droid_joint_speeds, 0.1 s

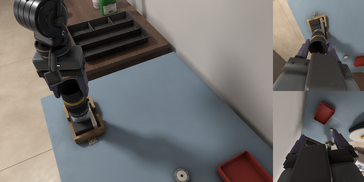R joints 46 39 -51 80 -72 -6 165, 529 -172 217, 7 53 -85, -78 -50 -37, 94. L joints 67 62 -118 132 -56 -38 -145, 215 268 156, 0 0 -100, 91 -42 0, 59. Torso joints 589. Base. Camera 212 -117 552, 28 59 -76, 89 -45 -1

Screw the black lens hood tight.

[0.00, 0.00, 0.00, 0.00, 0.00, 0.00, 0.00, 0.00, -0.02, 0.00, 0.01, 0.00, 0.00, 0.00, -0.06, 0.25, 0.000, 0.000, 0.000, 0.00]
